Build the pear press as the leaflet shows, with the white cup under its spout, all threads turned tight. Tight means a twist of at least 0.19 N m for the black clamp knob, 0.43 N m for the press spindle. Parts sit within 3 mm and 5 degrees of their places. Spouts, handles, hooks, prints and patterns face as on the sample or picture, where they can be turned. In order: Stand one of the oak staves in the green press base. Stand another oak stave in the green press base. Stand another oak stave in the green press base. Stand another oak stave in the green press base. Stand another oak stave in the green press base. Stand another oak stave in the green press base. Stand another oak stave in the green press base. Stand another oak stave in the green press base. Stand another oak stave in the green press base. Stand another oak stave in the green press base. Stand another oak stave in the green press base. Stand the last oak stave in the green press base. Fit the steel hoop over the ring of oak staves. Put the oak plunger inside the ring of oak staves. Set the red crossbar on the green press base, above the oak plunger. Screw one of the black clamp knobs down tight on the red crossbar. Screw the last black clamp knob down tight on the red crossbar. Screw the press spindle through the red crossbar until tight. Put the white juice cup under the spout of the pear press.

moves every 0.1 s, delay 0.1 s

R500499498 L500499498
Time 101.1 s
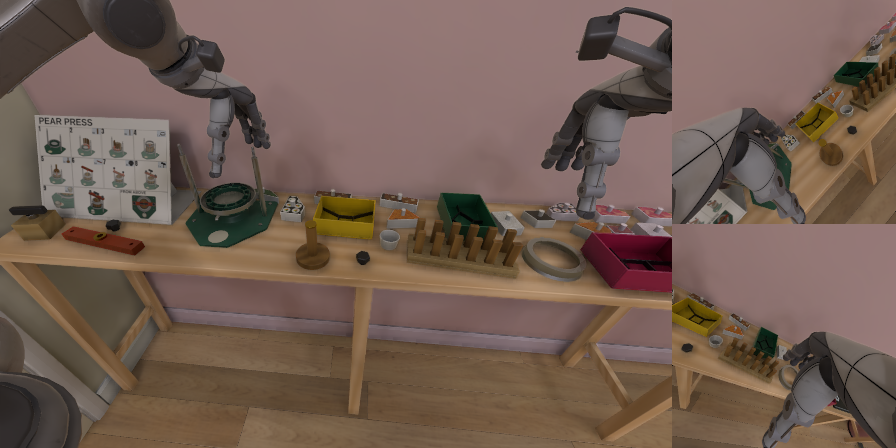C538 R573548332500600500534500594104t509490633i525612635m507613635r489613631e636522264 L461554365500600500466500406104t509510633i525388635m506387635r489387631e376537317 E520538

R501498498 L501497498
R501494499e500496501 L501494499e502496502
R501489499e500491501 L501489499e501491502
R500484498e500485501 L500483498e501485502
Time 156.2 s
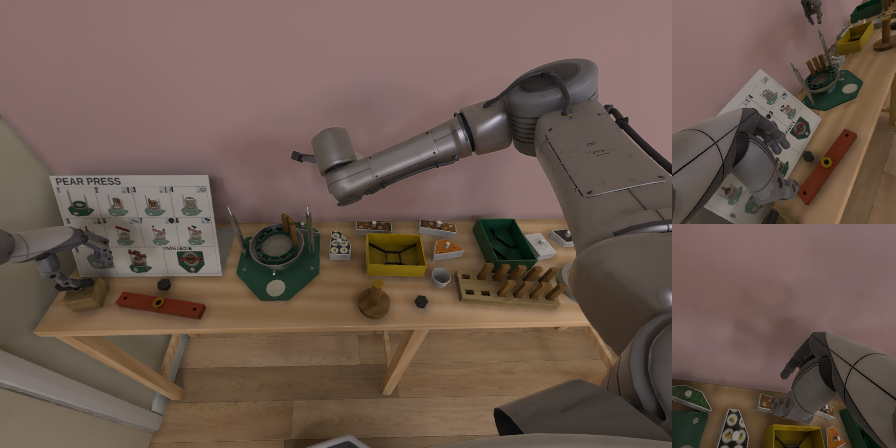C549 R512633400500600507536494593018t515527634i516575636m507546579r489544571e582551345 L368637336500600500452500413048t513482634i524417636m506417635r489416631e347551235 E485548

R561504498500495500500e549492482
R560506494500495500500e548495479
R559508489500495499500e546496477
R558511484500495499500e543496475
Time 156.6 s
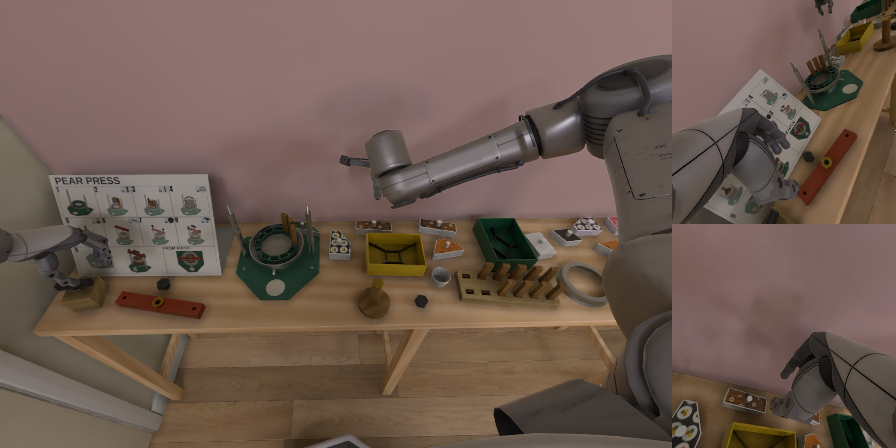C549 R536636399500600507529493595018t515527634i516575636m506547580r489544571e602548337 L368637336500600500452500413048t513482634i524417636m506417635r489416631e346550235 E485548

R555513479500495500500e543498472
R553515475499495500500
R551516473499495500500
R550517471500496500500
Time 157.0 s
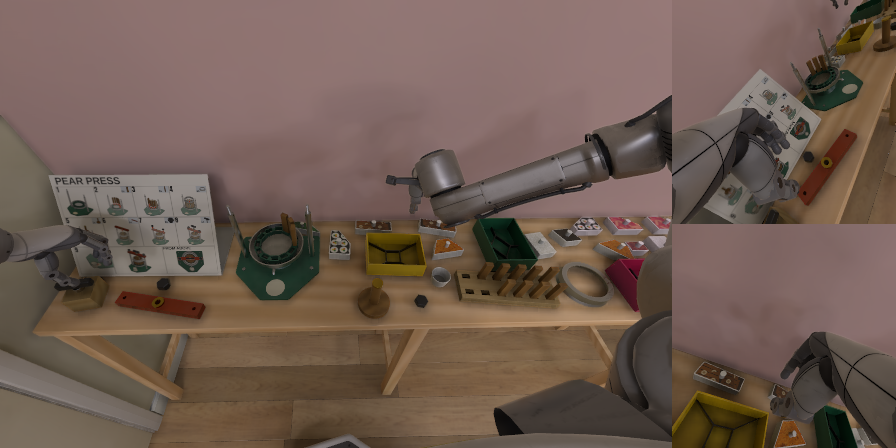C548 R557641389501600507522494597018t515527634i516575636m506547580r489544571e620547324 L368637336500600500452500413048t513482634i524417636m506417635r489416631e346550235 E485548

R550517471500496500500
R550517470500495500500
R549517470500495500500e525495468
R549518470500496500500
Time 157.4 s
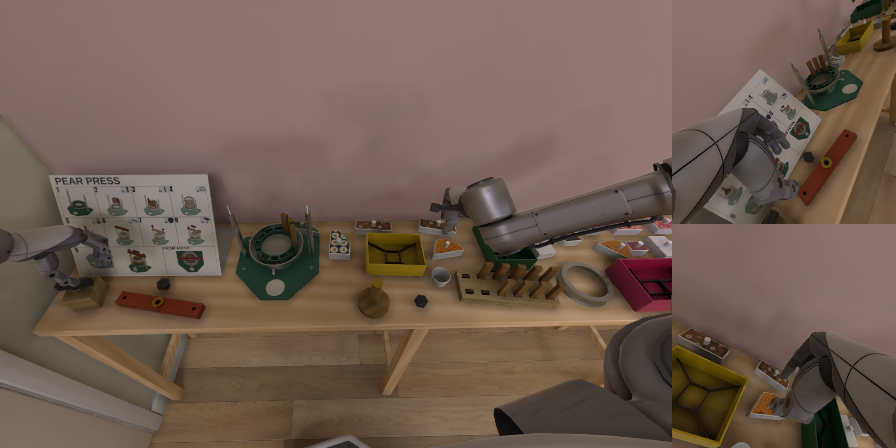C548 R575648379500600507516493598018t515527634i516575636m506547580r489544571e630547313 L368637336500600500452500413048t513482634i524417636m506417635r489416631e346550235 E485548

R550518471500497500500
R549518471500497500500
R545516472500497500500
R540515475500498500500
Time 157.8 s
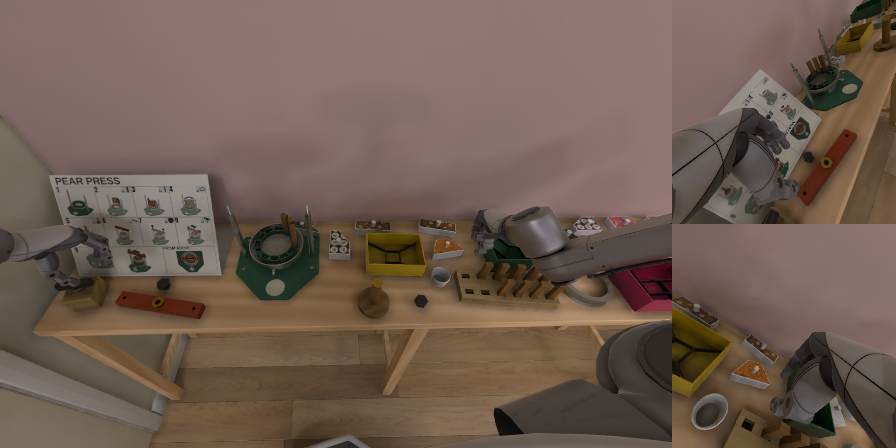C548 R595655368501600507512493599018t515527634i516575636m506547580r489544571e639545300 L368637337500600500452500413048t513482634i524417636m506417635r489416631e346551235 E485548

R528514483500498500500
R514512491
R504508497
R501505499
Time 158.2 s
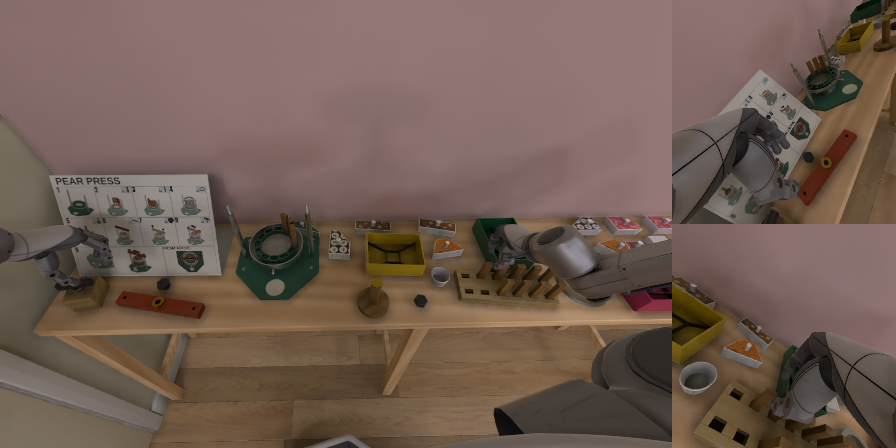C548 R605661362500600507509493599018t515527634i516575636m506547580r489544571e642545294 L368637337500600500452500412048t513482634i524417636m506417635r489416631e346551236 E485548

hold
hold
hold
hold
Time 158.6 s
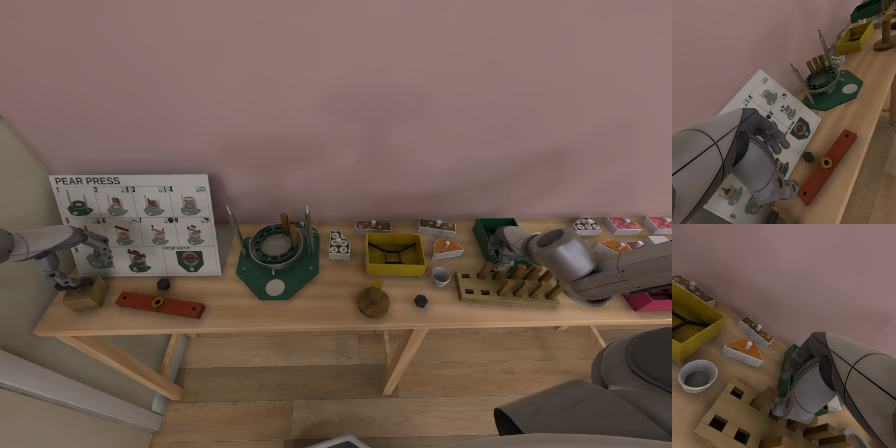C548 R605662362500600507509493599018t515527634i516575636m506547580r489544571e642546294 L368637337500600500452500413048t513482634i524417636m506417635r489416631e346551236 E485548

hold
R498499500
hold
R499499499
hold
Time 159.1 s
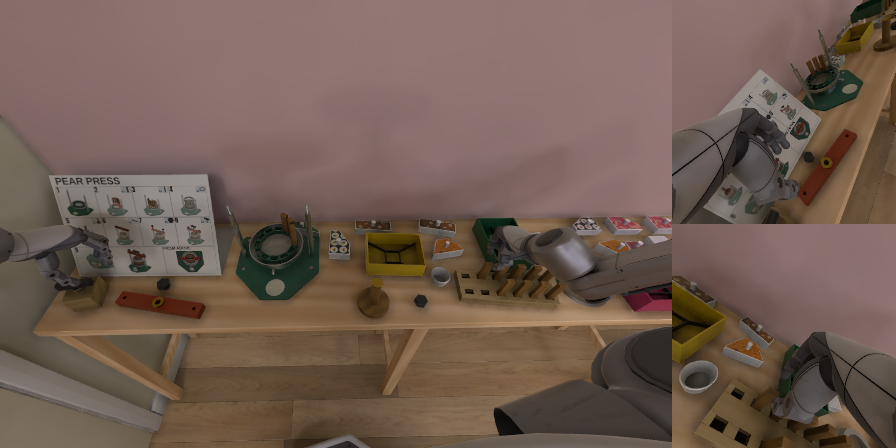C548 R604662362500600507509493599018t515527634i516575636m506547580r489544571e642546294 L368637337500600500452500413048t513482634i524417636m506417635r489416631e346551235 E485548

hold
R500502498500499500500i500499500
R500506498500498500500t501504500i500495500
R500511498500498499500e497507507
R500513498t501504500i500494500e496509509
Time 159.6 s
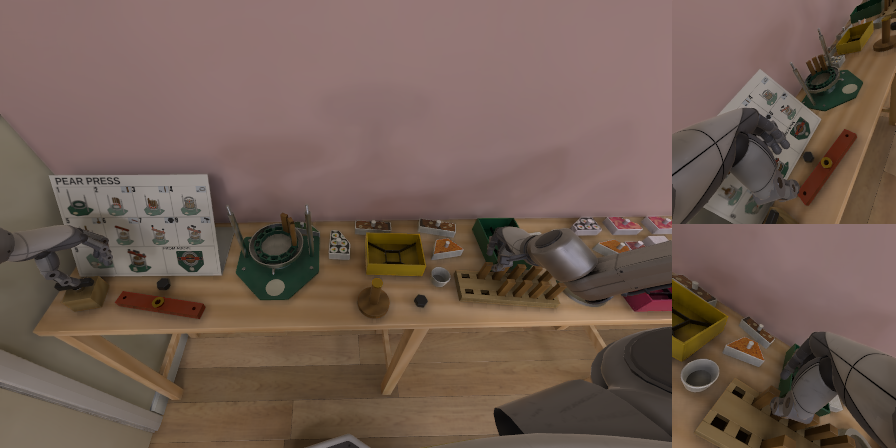C548 R604663362500600507508493599017t515528634i517574636m506547580r489544571e642547295 L368637337500600500452500413048t513482634i524417636m506417635r489416631e346551236 E485548

R499512498500499500500t501503500i500494500
R500508498t500503500i500494500
R501504499t500503501i500494500
Rt501503501i501494500
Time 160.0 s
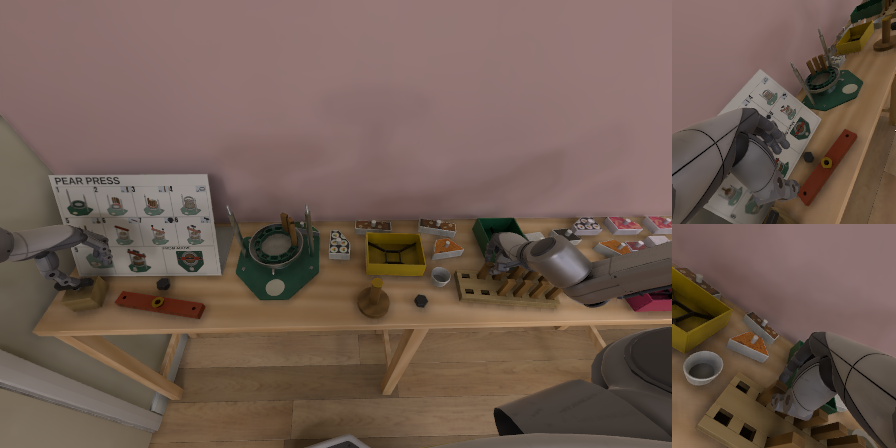C548 R604668362501600507507493600007t516533634i517566636m506547580r489544571e641550297 L368637337500600500452500413048t513482634i524417636m506417635r489416631e346550235 E485548

Rt501504500i501494500
Rt501506500i501494500
Rt500503499i500497499
R500498499t501514495i502486494m500500499r500500499
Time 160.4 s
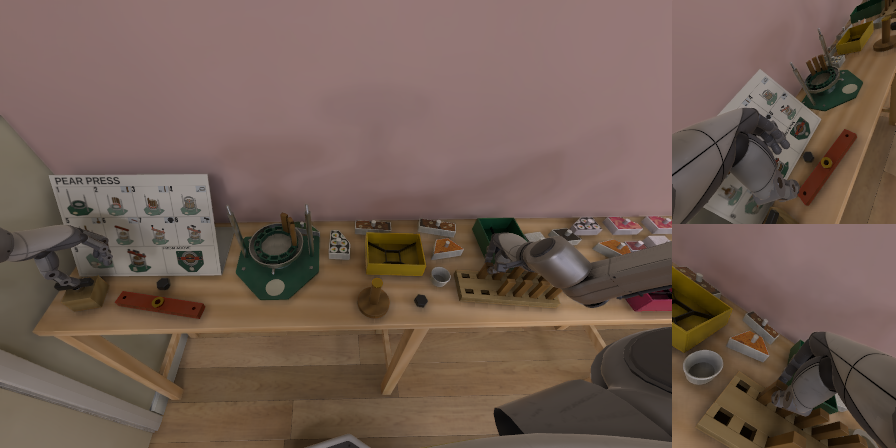C548 R604668362501600507506493600002t516536635i517561637m506547580r489544571e641550297 L368637337500600500452500413048t513482634i524417636m506417635r489416631e346550236 E485548

R500493498t503526489i505474487m500500497r500500497
R499486499t504536483i507466481m500500496
R497481500t504535484i507467482r500500497
R493478502t504534484m501500497r500500497
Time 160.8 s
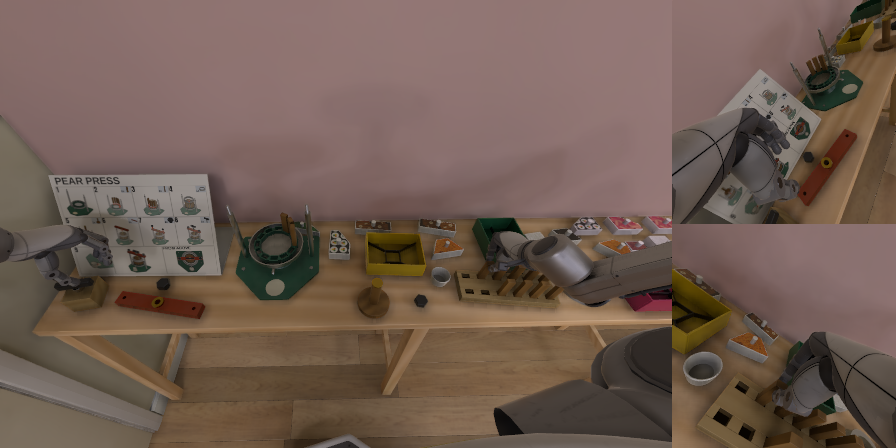C548 R604665362501600507506493600000t516538634i518559635m506547576r489544569e641547295 L368637337500600500452500413048t513482634i524417636m506417635r489416631e346550235 E485548

R480477507t504534485m501500497r500500497
R467477513t504534485m500500497r500500497
R456478517t504533485m500500497r500501497
R452477519500499500500t504533485m500500497r500501497e485499526
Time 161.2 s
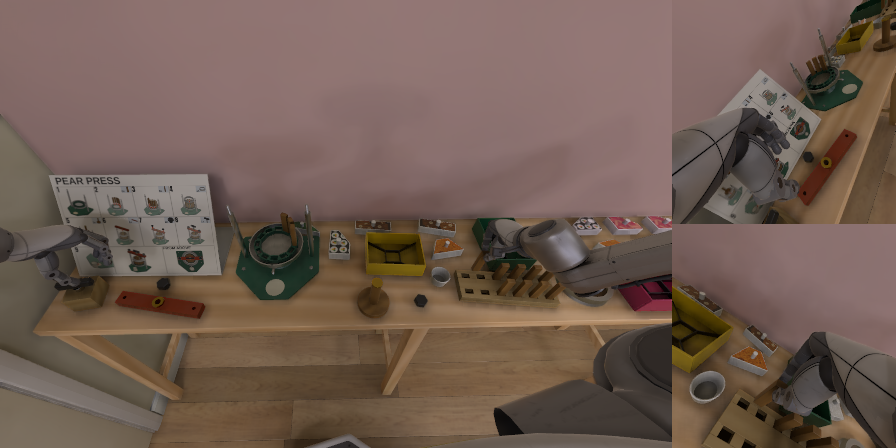C548 R594656366501600507507493600000t516538634i518559635m507547573r489544565e639544299 L368636337500600500452500412048t513482634i524417636m506417635r489416631e346550236 E485548

R449477519t504533485m500500497r500501497
R449476519t504533485m500500497
R449476519t504533485m500501497r500501498
R450476520500499499500t504533485
